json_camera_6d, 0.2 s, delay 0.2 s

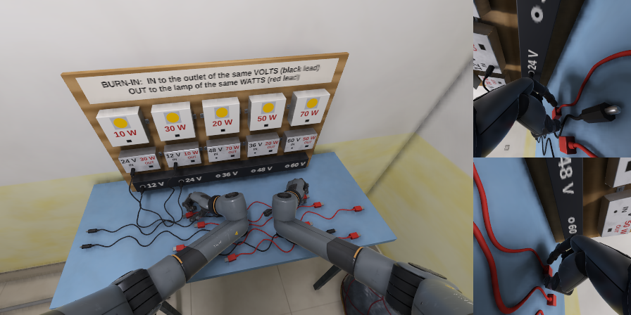R 264 154 839, 64 44 62, 5 -84 54, 12, tips 14 27 123, 25 67 125, 6 44 75, -13 40 67. L -173 210 784, -61 69 38, 55 72 -43, 14, tips 14 -26 124, 25 -68 125, 6 -44 75, -13 -40 67. Base. Camera 726, 0 -70 -72
{"right": {"position": [0.264, 0.154, 0.839], "rotation": [-0.765, 0.314, 0.563, 0.054, -0.839, 0.542], "gripper": 0.012, "thumb": [0.014, 0.027, 0.123], "index": [0.025, 0.067, 0.125], "middle": [0.006, 0.044, 0.075], "ring": [-0.013, 0.040, 0.067]}, "left": {"position": [-0.173, 0.210, 0.784], "rotation": [0.571, 0.057, 0.819, 0.547, 0.717, -0.431], "gripper": 0.014, "thumb": [0.014, -0.026, 0.124], "index": [0.025, -0.068, 0.125], "middle": [0.006, -0.044, 0.075], "ring": [-0.013, -0.040, 0.067]}, "base": [0.000, 0.000, 0.000]}

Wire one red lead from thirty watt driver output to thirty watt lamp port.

{"right": {"position": [0.265, 0.157, 0.842], "rotation": [-0.766, 0.313, 0.562, 0.055, -0.838, 0.542], "gripper": 0.010, "thumb": [0.017, 0.028, 0.124], "index": [0.025, 0.063, 0.125], "middle": [0.006, 0.044, 0.075], "ring": [-0.013, 0.041, 0.066]}, "left": {"position": [-0.174, 0.212, 0.787], "rotation": [0.572, 0.057, 0.818, 0.547, 0.717, -0.433], "gripper": 0.007, "thumb": [0.017, -0.030, 0.123], "index": [0.025, -0.062, 0.125], "middle": [0.006, -0.044, 0.075], "ring": [-0.013, -0.040, 0.067]}, "base": [0.000, 0.000, 0.000]}
